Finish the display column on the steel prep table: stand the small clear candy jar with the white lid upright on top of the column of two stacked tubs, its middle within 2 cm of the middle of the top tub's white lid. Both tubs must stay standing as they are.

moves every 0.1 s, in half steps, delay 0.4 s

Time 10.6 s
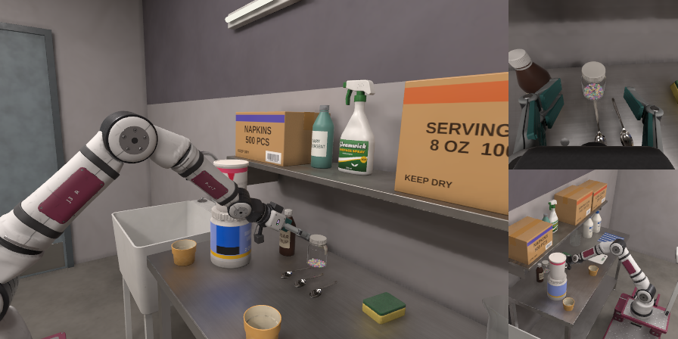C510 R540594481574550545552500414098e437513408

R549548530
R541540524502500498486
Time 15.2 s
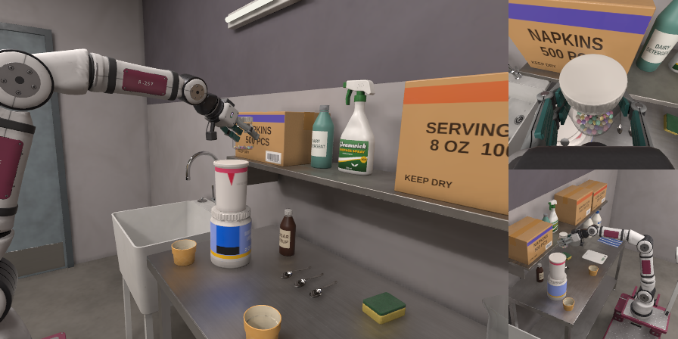C510 R491514491555550567577500437066e394485389

R496514504502498500500
hold
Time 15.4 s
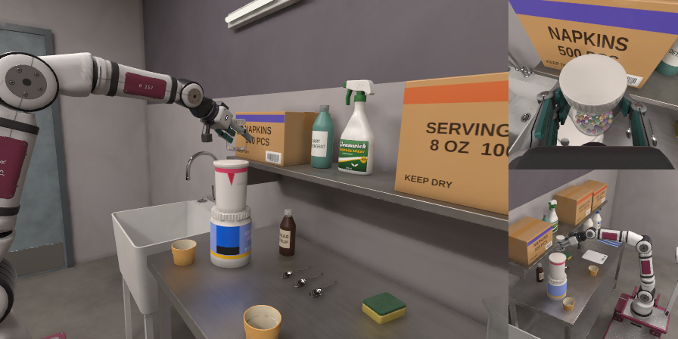C510 R486517497552550569580500440066e394485391

hold
hold
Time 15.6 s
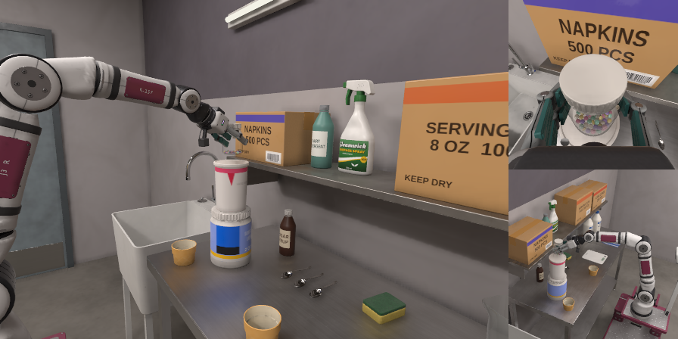C510 R485520500552550569580500440066e394485392

hold
hold
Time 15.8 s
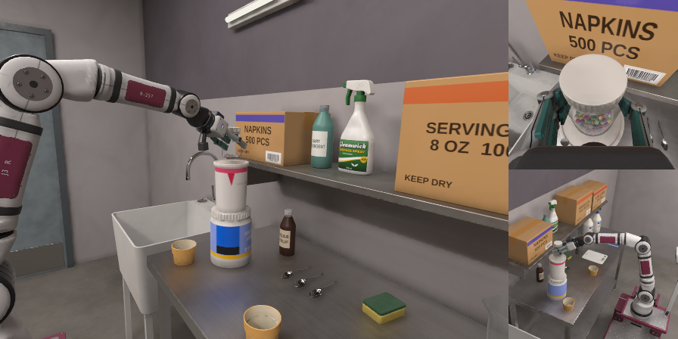C510 R484523501551550570581500441066e394486392

hold
hold
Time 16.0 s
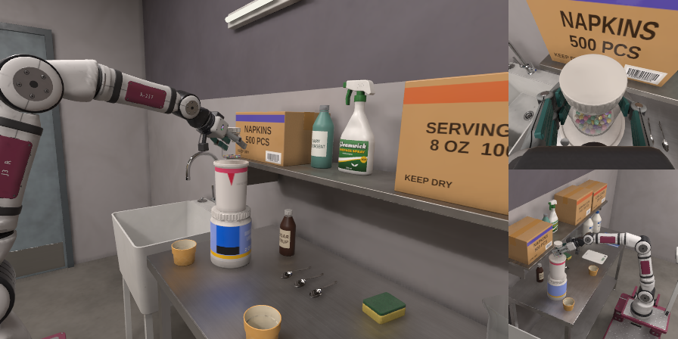C510 R484523501551550570581500441066e395486392

R500498498
R500504498
R500508500
R500508500
R500506500
R500506498
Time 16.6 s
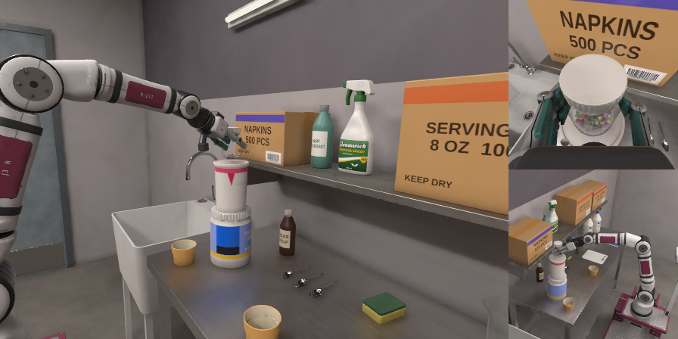C510 R484523501551550570581500441066e395486392

R498506498
R498504498
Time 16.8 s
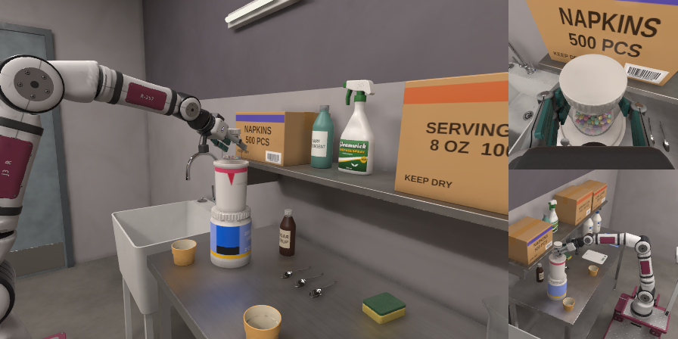C510 R484525501551550570581500441066e395486392

R500504498
R500506498
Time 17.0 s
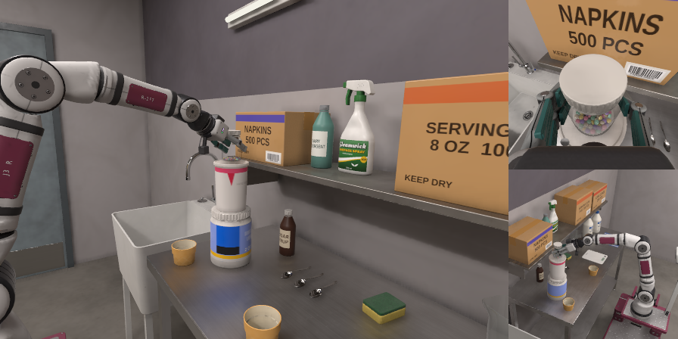C510 R484525501551550570581500441066e395486392

R500496498
hold
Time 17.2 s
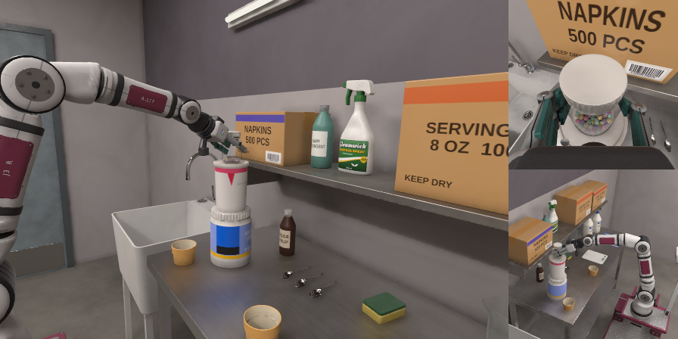C510 R484526501551550570581500441066e395486392

hold
hold
hold
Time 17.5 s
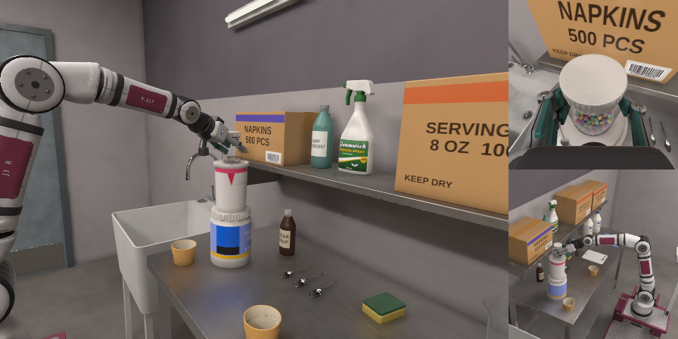C510 R484526501551550570581500441066e395486392

hold
R500496498500500500530
hold
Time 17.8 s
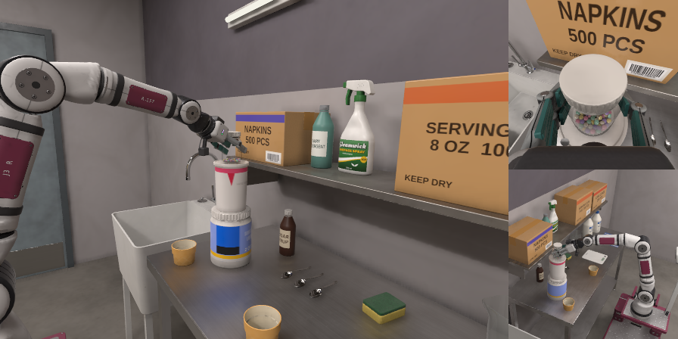C510 R484526501551550570581500441066e395486392

hold
hold
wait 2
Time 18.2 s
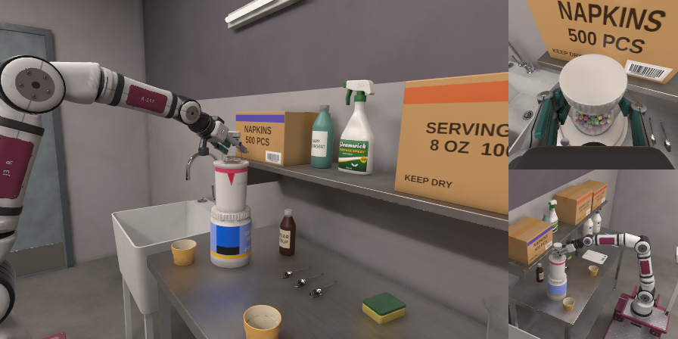C510 R484526501551550570581500441069e395486392

R496494492500500500524
R489484481
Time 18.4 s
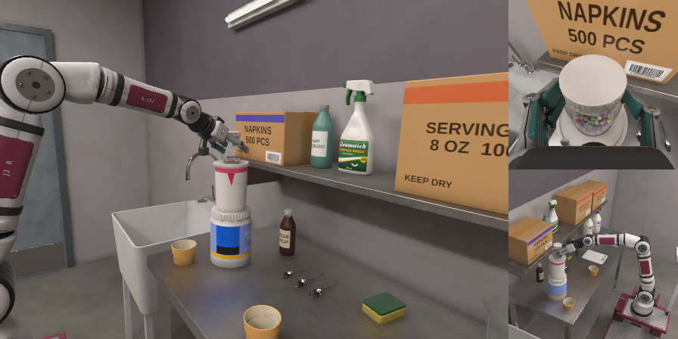C510 R484526501551550570581500441096e395486392

R477472469
R470460459
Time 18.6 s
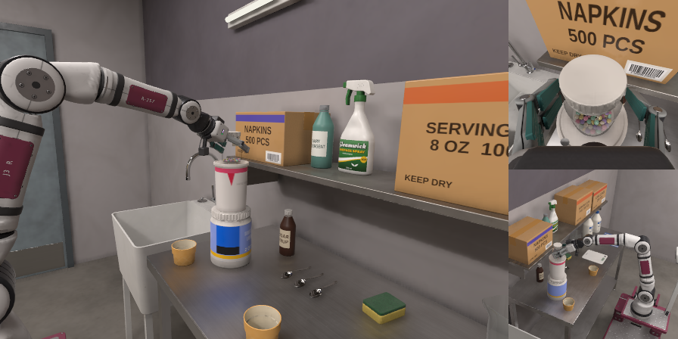C510 R484526501551550570581500441096e395486392

R462454450
R459446442
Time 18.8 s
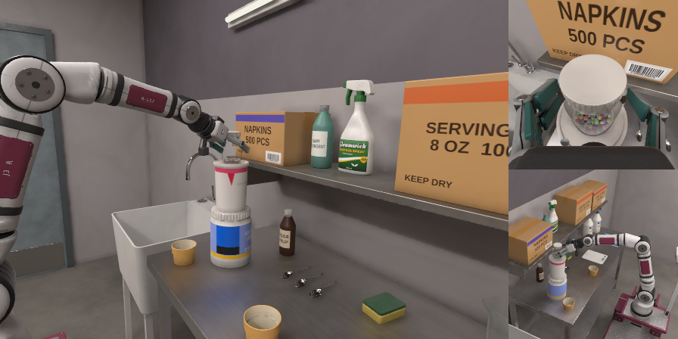C510 R484526501551550570581500441106e395486392

R459446442498502500500
R460448444
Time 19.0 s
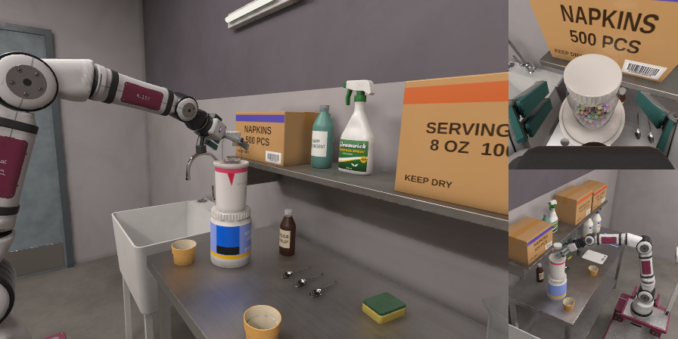C510 R482523498551550570581500441120e392485389

R466456452
R474462461
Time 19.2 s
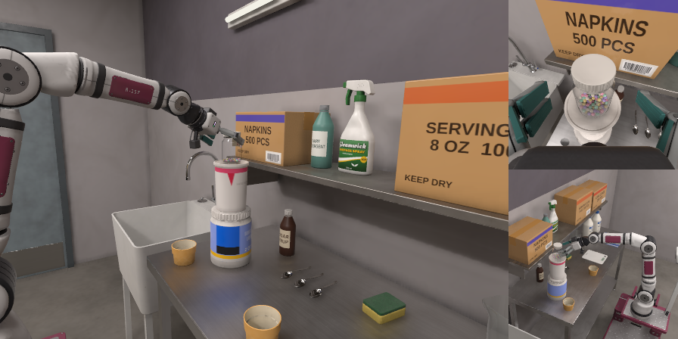C510 R477517492551550570581501441120e384483383

R481472471
R491486486
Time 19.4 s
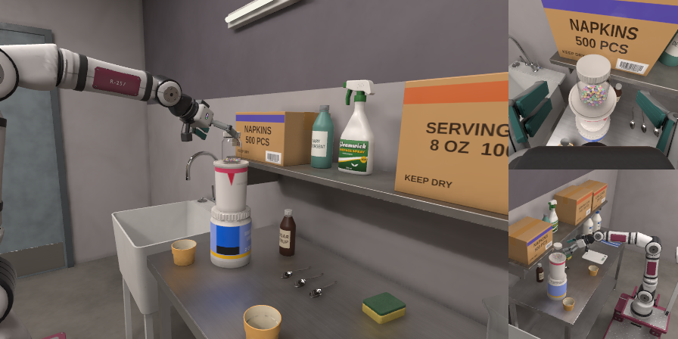C510 R472512485552550570580500440120e378482378

R498494496
hold
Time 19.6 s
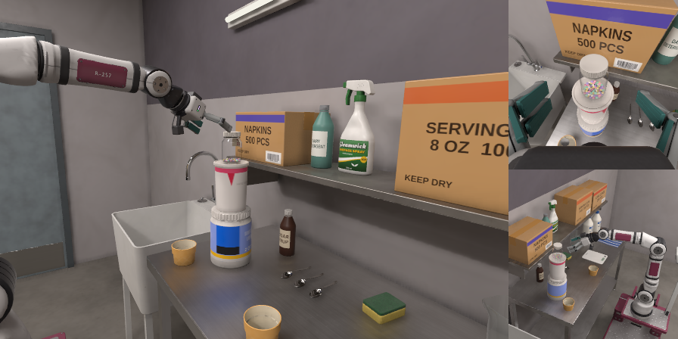C510 R469508482552550570580500440120e376482376

hold
hold
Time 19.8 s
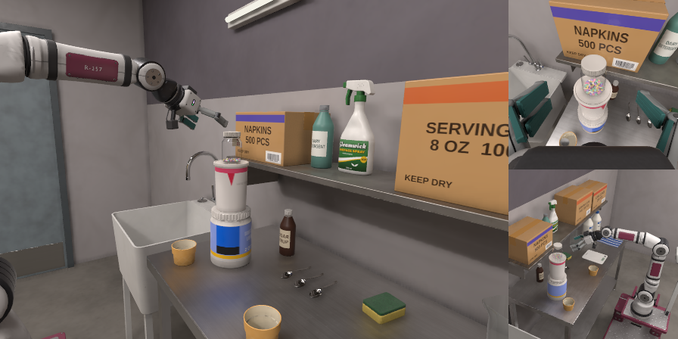C510 R467505479552550569580500440120e373482374

hold
hold
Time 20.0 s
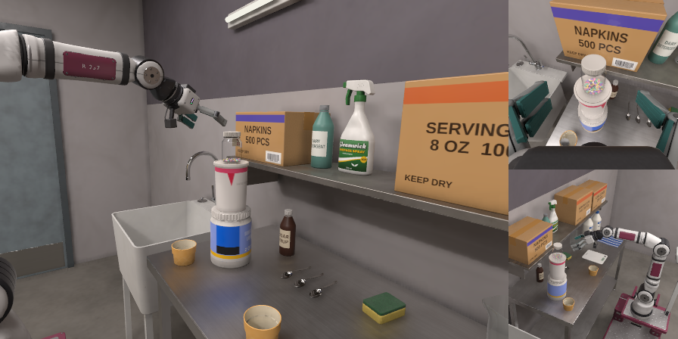C510 R467505478552550569580500440120e372482374

hold
hold
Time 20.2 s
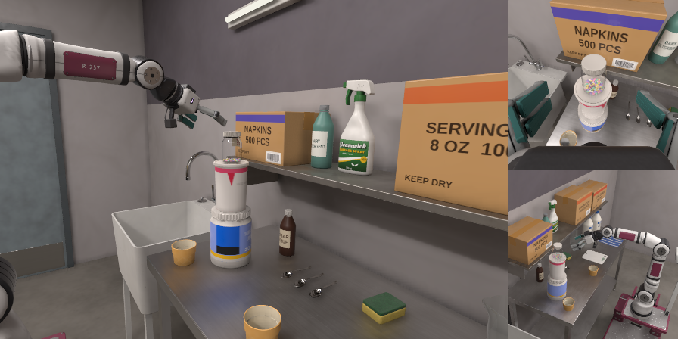C510 R467505478552550569580500440120e372482374

hold
hold
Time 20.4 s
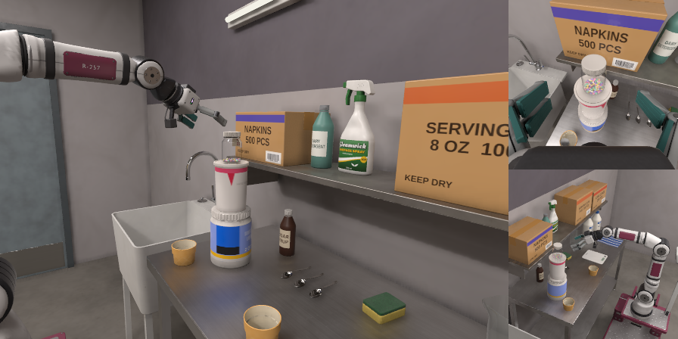C510 R467505478552550569580500440120e372482374

hold
hold
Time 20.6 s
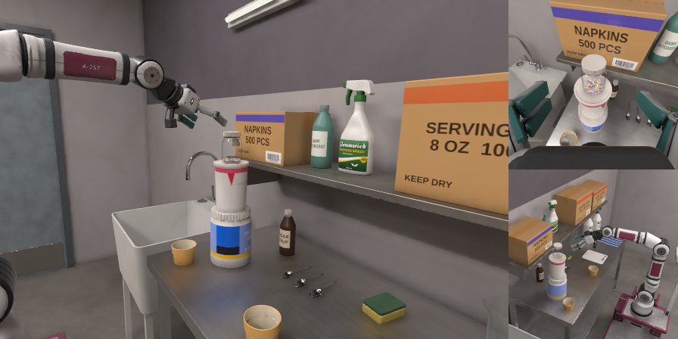C510 R467505478552550569580500440120e372482374

done
